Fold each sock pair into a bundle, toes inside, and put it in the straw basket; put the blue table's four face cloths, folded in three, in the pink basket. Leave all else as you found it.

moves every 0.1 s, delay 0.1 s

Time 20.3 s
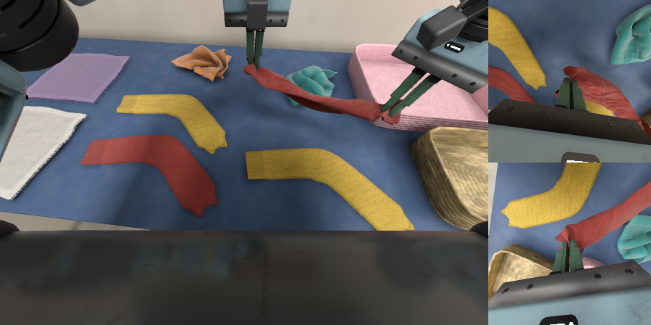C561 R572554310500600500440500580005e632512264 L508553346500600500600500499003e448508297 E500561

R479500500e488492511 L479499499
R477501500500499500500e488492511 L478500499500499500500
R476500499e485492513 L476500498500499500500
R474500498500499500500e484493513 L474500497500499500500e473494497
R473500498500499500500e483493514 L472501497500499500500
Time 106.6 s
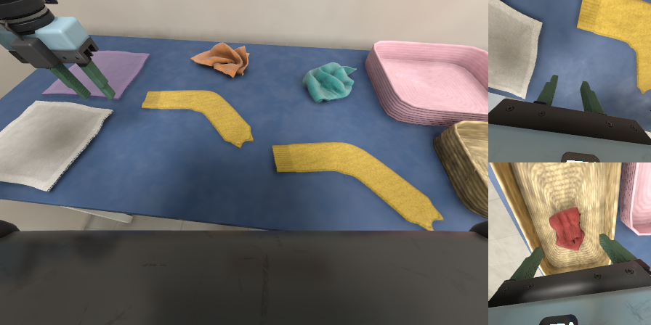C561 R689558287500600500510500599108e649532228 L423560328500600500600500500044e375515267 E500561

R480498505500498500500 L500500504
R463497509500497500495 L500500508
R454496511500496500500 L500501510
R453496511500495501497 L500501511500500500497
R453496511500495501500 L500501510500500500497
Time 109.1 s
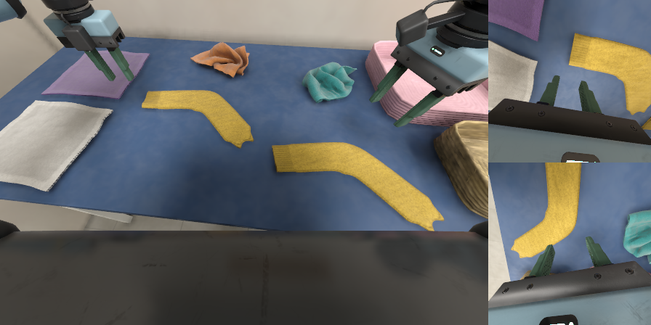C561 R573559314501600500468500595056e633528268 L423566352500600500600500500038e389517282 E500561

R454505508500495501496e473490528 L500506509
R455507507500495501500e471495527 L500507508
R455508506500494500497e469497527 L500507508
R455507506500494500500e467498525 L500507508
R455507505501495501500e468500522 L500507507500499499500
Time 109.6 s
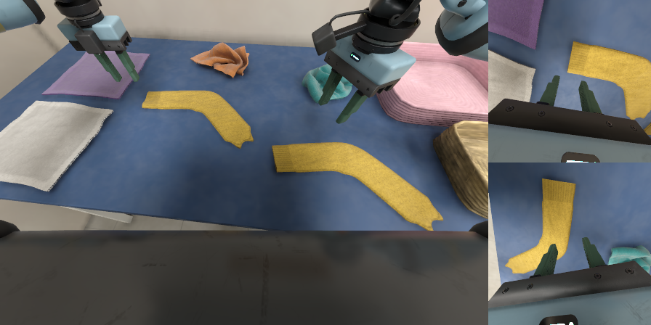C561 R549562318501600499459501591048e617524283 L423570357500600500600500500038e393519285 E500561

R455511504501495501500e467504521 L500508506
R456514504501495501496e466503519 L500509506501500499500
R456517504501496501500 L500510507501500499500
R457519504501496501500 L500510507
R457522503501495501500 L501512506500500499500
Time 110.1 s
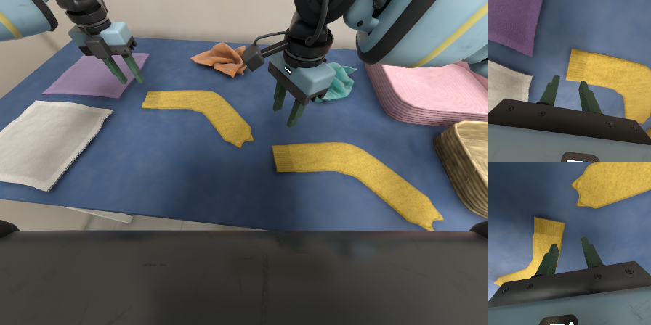C561 R525569320500600501451499587044e599525294 L423574361502600500600498501038e395521288 E500561

R457522503501495501496 L500512506500500499500
R457523503501495501500 L500513505500500499500
R460522502501495501500 L500513504500499499500
R475514501 L501508503
hold
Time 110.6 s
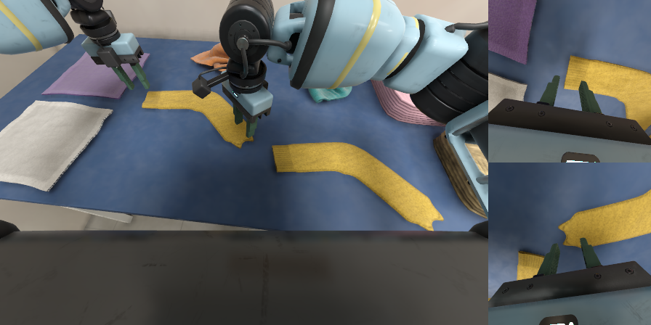C561 R503581322499600502443498582040e579531300 L423581363503600500600497501038e397525289 E500561

hold
hold
hold
L499500500
R500504499 L500504500
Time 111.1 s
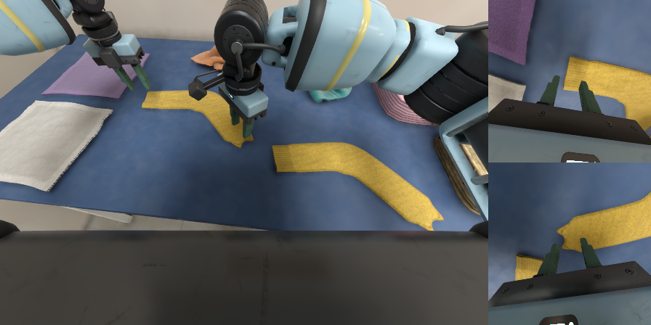C561 R502582322498600502443497582040e577532301 L424581363503600500600497501038e397525290 E500561

R501511497 L501512501
R502516496 L501518501
R502516497 L501517502e502506502
R501513498 L500514501e502502502
R501511499 L500511500
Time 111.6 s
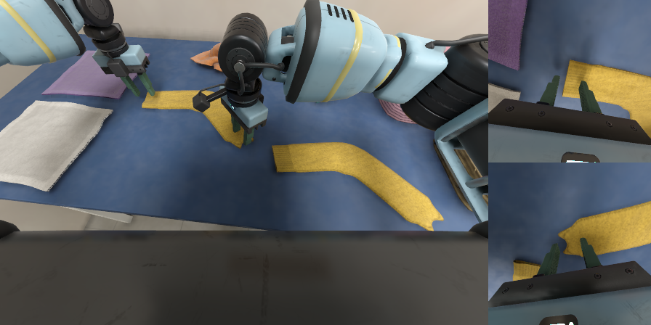C561 R503588320498600502443497582040e578535301 L424588364503600500600497501038e398528290 E500561

R501510500 L500510500
R500509500 L500509500
R500506500 L500505500
L500502500
hold
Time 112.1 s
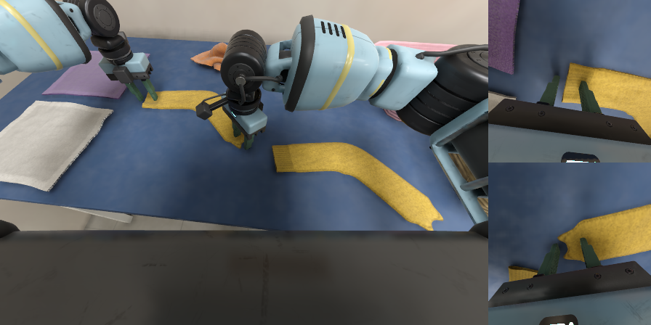C561 R503592320498600502443497582040e578537301 L424592364503600500600497501038e398530291 E500561

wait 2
R500501500500500500494 L500502500500500500494
R499502501 L501502500
R498502502500500500491 L502502500500500500489
R498501502 L502502500
R499502502500500500490 L502502500499500500492
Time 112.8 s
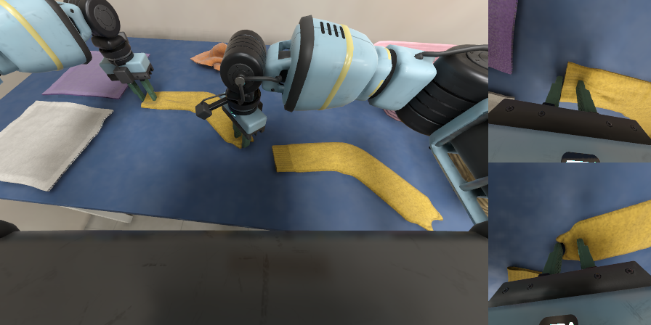C561 R502592321498600503443496582029e578538301 L424592364504600501600496501027e398530291 E500561

R498502503500500500490 L503502500
R498502503499500499497 L503502500500500501495
R498502503 L503502500
R499502503500500500494 L502502500500500500495
R499502503 L503502500
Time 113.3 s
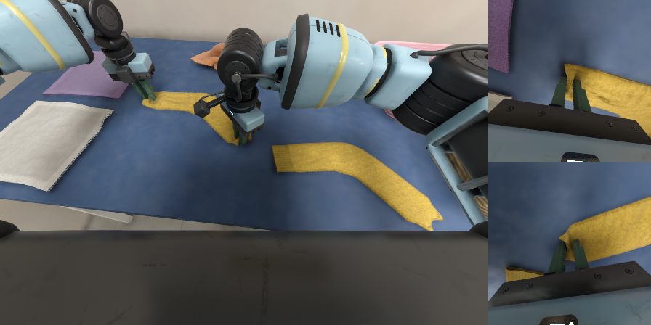C561 R501592322498600503443497582010e577537301 L426592364503600500600497501009e399530291 E500561

R498502503500500500497 L503502500500500500497
L503502501
R498502502500500500495 L503502501
R498502503 L503502500
R498502503 L503502500
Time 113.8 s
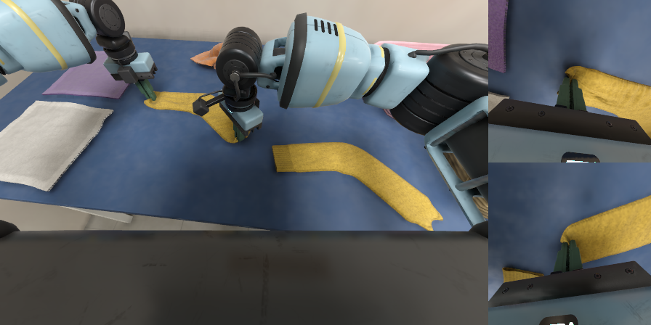C561 R501592323498600503443496582002e576537301 L427592364504600501600496501003e399530291 E500561

R499502502
hold
hold
R499494501 L501494500
R498485502 L501485500
R498478502 L501478500
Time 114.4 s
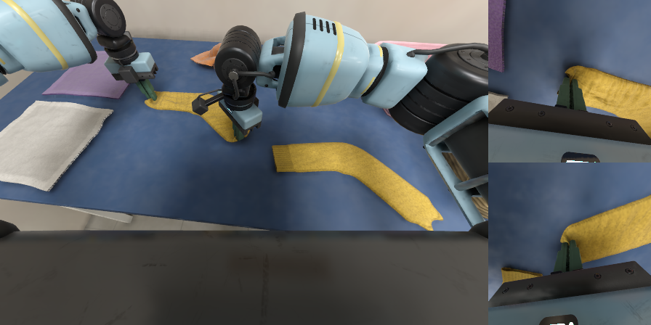C561 R500591324498600503443496582002e575537301 L428591364503600500600497501003e399529291 E500561

R499477501 L500477499
R499477500 L501476499
R500476500 L502476499
R502473499e499493500 L504473499e504485500
R505470498e503481498 L506471498499500499500e505484499
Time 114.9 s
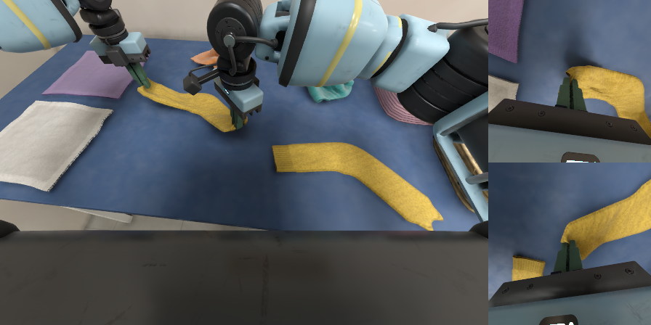C561 R500579324498600503443496582002e574531301 L429579364504600500600496501003e399524291 E500561

R511467497 L511467497
R516465496 L516464495500500499500
R520468494499500499500 L520467493500500499500
R522470493 L523471493500500498500
R522478493 L523479493
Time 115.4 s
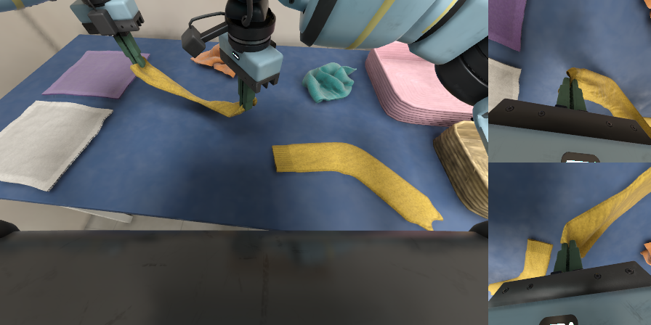C561 R506562322498600503443497582002e579521299 L435561361505600500600495501003e402516291 E500561

R523488493 L523487493500499499500
R524495493 L524495492500499498500e504495501
R524498492 L525499492500500498500e504494500
R525500492500499500500 L525500492500500498500
R526500492 L527500491500500498500
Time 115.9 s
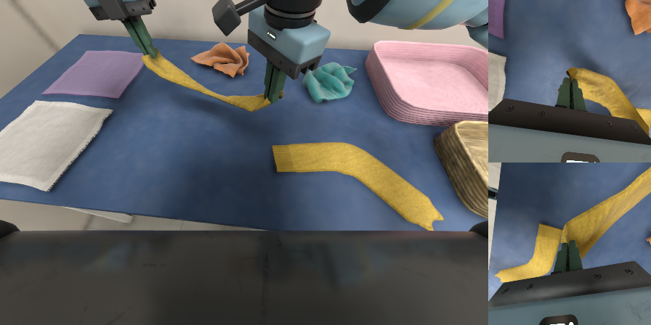C561 R519555318499600503443497582002e591519296 L448555357508600500600492502003e405512291 E500561

R528500492 L528500491500500498500
R529500492e527493486 L529500491500500498500
R530500491e530488482 L529500490499500498500
R531499490e529494482 L530500490499500498500
R532500490e529501482 L533500489500500498500
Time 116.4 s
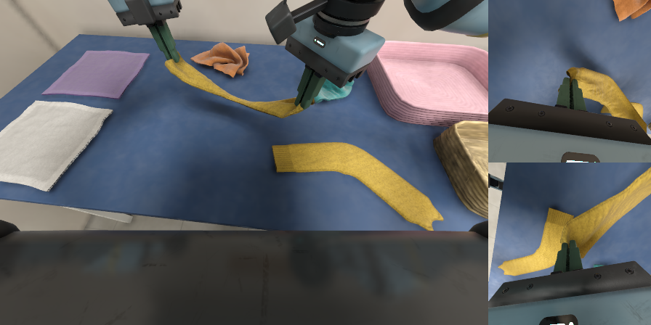C561 R534555314498600503443497582002e606517289 L463555352512599500599488502003e409512292 E500561

R534500491500499500500 L534500489500500497500
R535499490 L534499489
R536500489 L535500489500500498500
R537500489 L537500488500500498500e516496503
R539500488 L537500487500499498500e518496504
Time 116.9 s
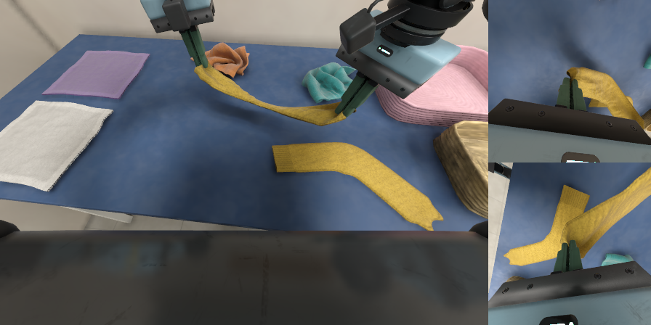C561 R552555308498600503442496581002e622520278 L482555346515599500599485502003e416511295 E500561

R540500488 L539500487500499498500e521496504
R541500488500499499500 L540500487500500498500
R543500488 L541500487500500498500
R544499488 L542499486500500498500
R545500487 L544500485500500498500
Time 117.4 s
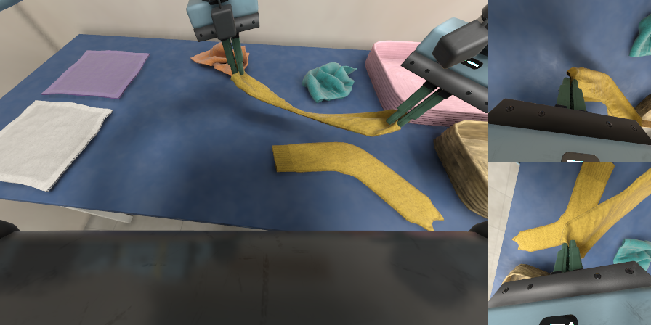C561 R574554301498600503441496581002e637524261 L503555339519598500598481503003e428509297 E500561

R546500486 L545500485500500497500e530496501
R548500486 L546500485
R549499486 L547499485500500498500
R551500486500499499500 L549500484500500498500
R548500486 L546500485500500498500
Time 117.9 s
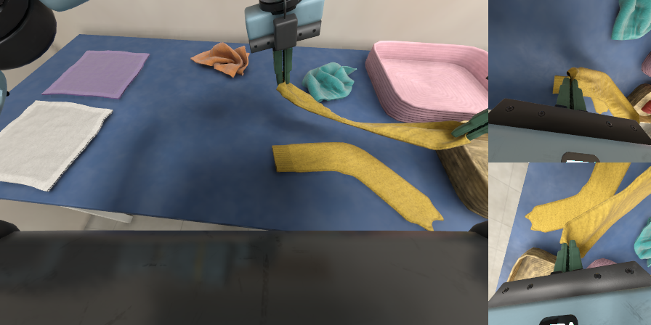C561 R599554294498600503441496581002e647529239 L527555331522597500597478503003e445509298 E500561

R530500491 L529500490
R510500497
L499500501
hold
R500500500
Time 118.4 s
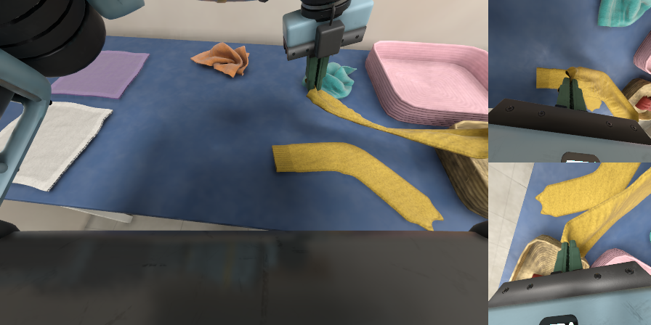C561 R612554290499600503440497580002e649531228 L540555326524597500597476503003e456510296 E500561

hold
hold
hold
hold
hold
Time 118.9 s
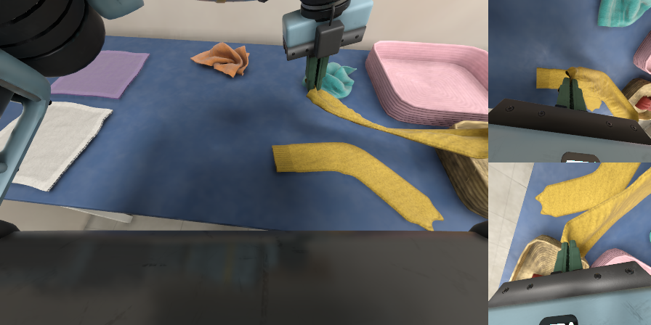C561 R612554290499600503440497580002e649531228 L540555326524597500597476503003e456510296 E500561

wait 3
R501510502497500503500 L501510500e498501500
R502520503494500505500 L501520501
R501524501493500506500 L500524501
R500521499494500505500 L500521500
R497517495 L498518495
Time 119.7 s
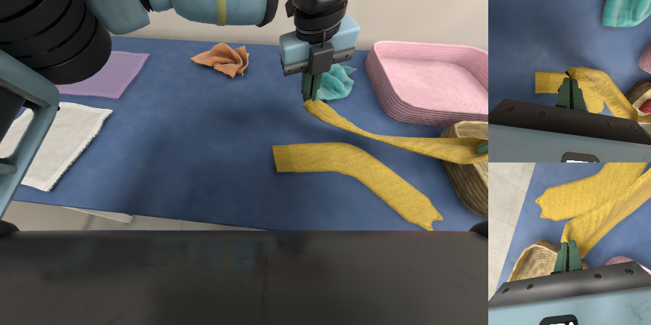C561 R613562290491599495440499580002e649532228 L540563327524597500597476503003e455512297 E500561

R495515491499500501500 L496515491
R493514485 L492513485
R491513481 L490512481
R490512480 L490513480e483498501
R491513481 L491514481
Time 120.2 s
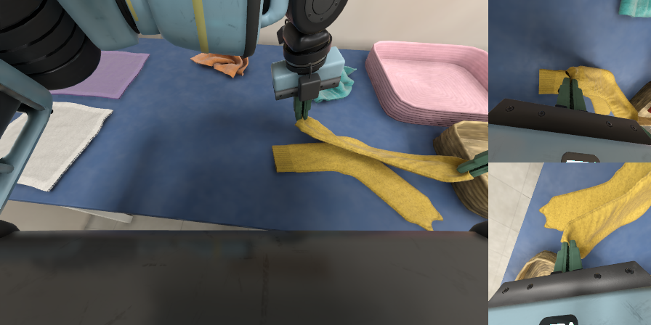C561 R609570283490599493440500580002e649533222 L537570320524597500597476503003e449515299 E500561

R492516484 L492515484
R493517486 L493517486
R494518487 L493518488
R494518488 L494519488
R495519489e500504491 L495519489
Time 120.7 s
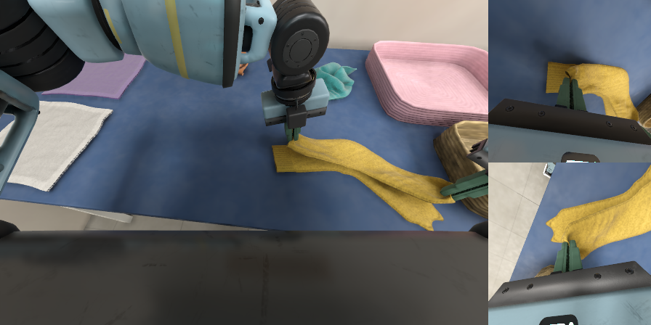C561 R605579275490599493441500580002e649534214 L533579312524597500597476503003e444516300 E500561

R496520490 L495520490e496504501
R496520492 L496521492
R496519493 L497519493
R498512496 L498513495
hold
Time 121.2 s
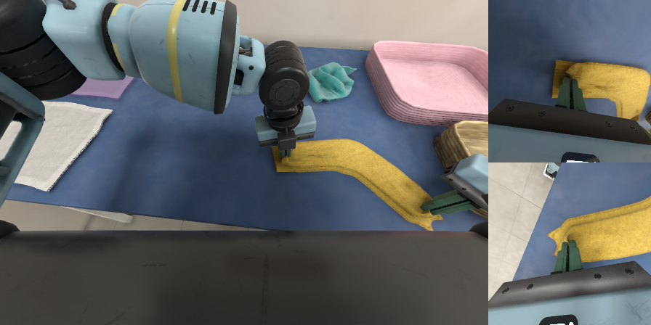C561 R603589271490599493440500580002e649535209 L531590307524597500597476503003e442520301 E500561

hold
R500500500
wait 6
R499501497498500502500 L497500497
R498501495497500503510 L494500495500500500506
R499500494497500503507 L494500496
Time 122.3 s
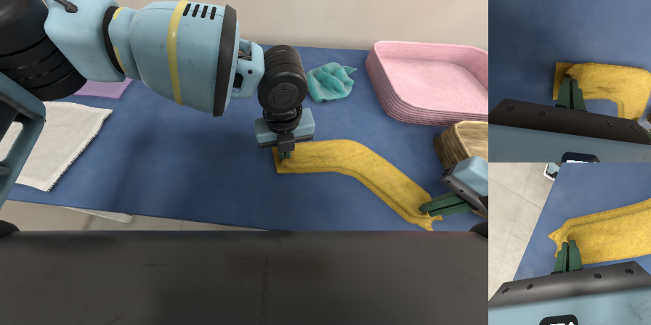C561 R603590270489599492441500580002e649534209 L530590306524597500597476503003e441520301 E500561

R500500495498500501505 L495500499500499500508
R502500497 L496500499
R503500497500500500509 L496500500500500500508
R503500497 L496500500
R502499498500500500507 L496500500500500500507
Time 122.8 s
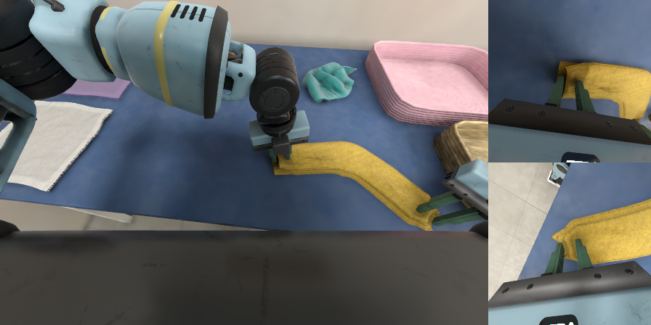C561 R603590268486598489441501580024e649534207 L527590305524597500597476504024e438520301 E500561

R501495499 L496497500
R500490500500500500507 L495493500500500500507
R500483500 L495487500
R500476500500500500503 L494482500
R497475502500500499500 L490480501500500501500e491486496
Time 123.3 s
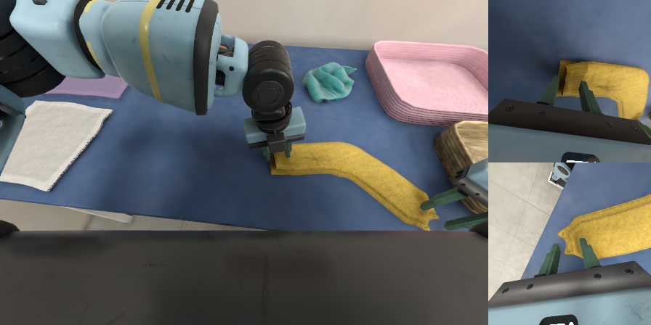C561 R604586267486598489441500580038e649534206 L525587305524597500597476504038e436518300 E500561

R493478505 L485480502500500503504
R485480512500500498500 L477479504500500504500
R476480519501500497505 L469478507500500504500
R466480524 L461477510499499505500
R460481526500500498500 L456477511500499505500e468487489
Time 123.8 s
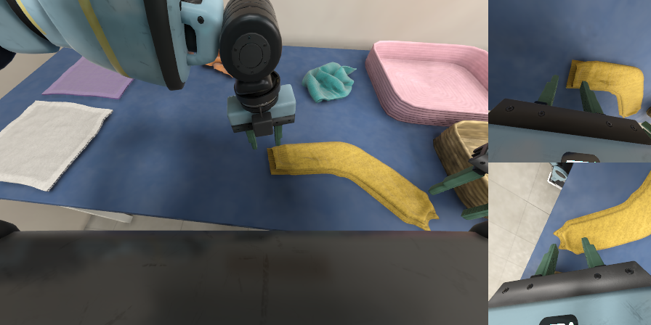C561 R597573272489599490441502580046e649533218 L515576307520598500598480504042e427511298 E500561

R457484526500500497500e488490567 L453480510500500505500e465489487
R456487523500500497504 L451483508500500505503e465490485
R458491517501500498500 L451489506499499505500
R462495510501500499500 L454493504499499504500
R466498505501500499500 L457497502500500503500
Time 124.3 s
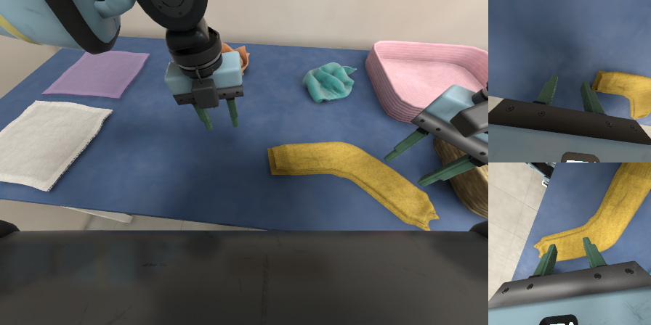C561 R575565285495599491441504580050e642529251 L489566312511599500599489505045e409506290 E500561

R468499502501500499500 L458499500500500503500e469501483
R468500500502500499500 L458500499e469502481
R469501499 L458500500500500502500e468506480
R469501498502500500500 L457501500e470507479
R470501498 L457501500500500502500e472506478
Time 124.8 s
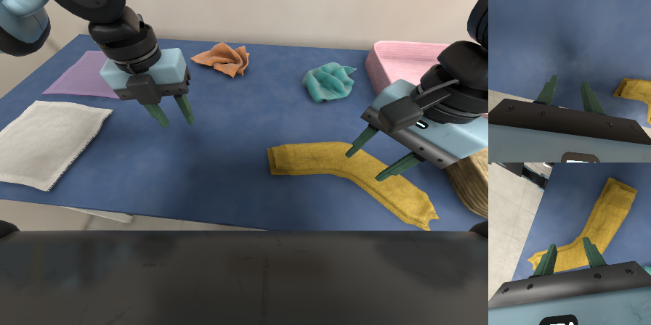C561 R557565286497600493441504581050e632526269 L466565313507600500600493505045e391508281 E500561

R470501497502500499500 L457501500500500502500e473507477
R470502497 L457501500500500502500
R471503496501500499500 L455502500500500502500
R471503494501500499500e474491520 L455502500500500502500
R471504493502500499500 L455503499500500502500
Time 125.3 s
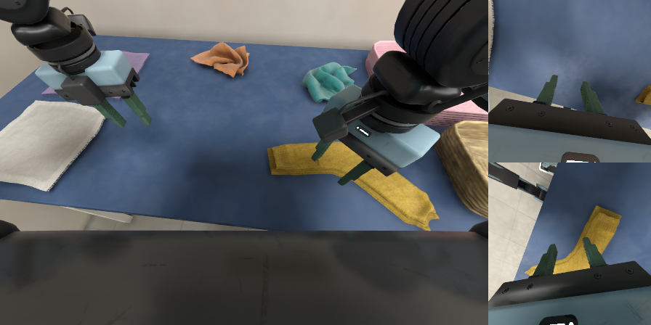C561 R541566285499600496441502581050e618523282 L442565313504600500600496505045e376513268 E500561

R472504492 L455503500500500502500
R472505489501500500500 L455504500500500502500e483510475
R474506489501500500500 L457504500500500502500e486508477
R484504492 L473502499
R495501497501500500500
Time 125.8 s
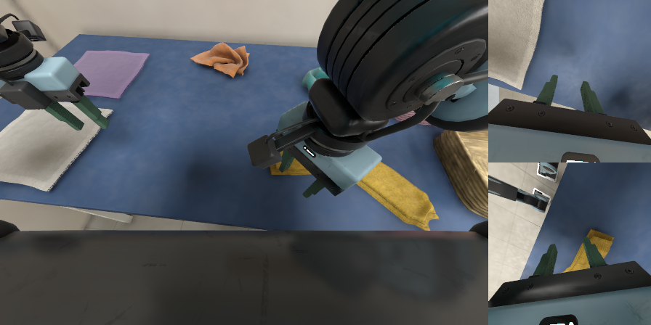C561 R526569280500600499441501581050e602519292 L418567313501600500600499505045e366519255 E500561

hold
hold
L500500500
hold
B500499500
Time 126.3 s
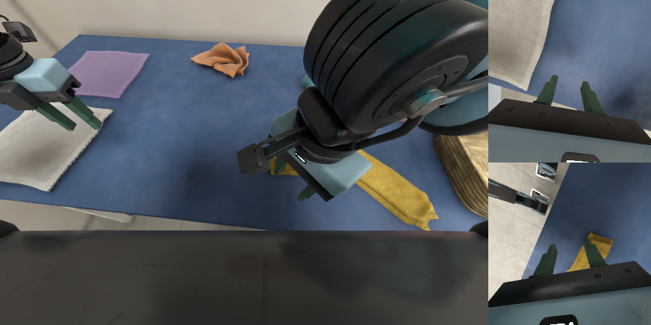C561 R525569279500600500441500581050e600519293 L416567313500600500600500505045e366520253 E500561

B500496500
B499492500
B498487500
B498483500
B498480500
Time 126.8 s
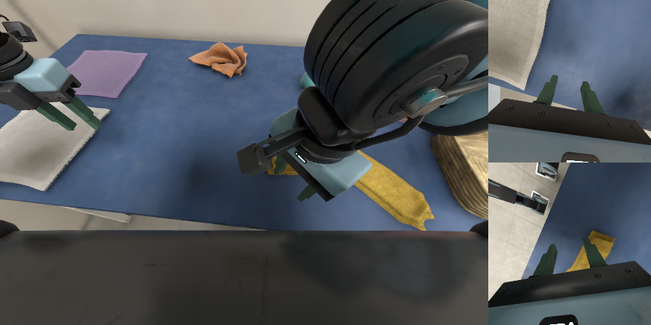C561 R525569279500600500441500581050e601519292 L416568313500600500600500505045e366520253 E500561

B498477500
B498473500
B497470500
B496468500
L500500500 B496466500
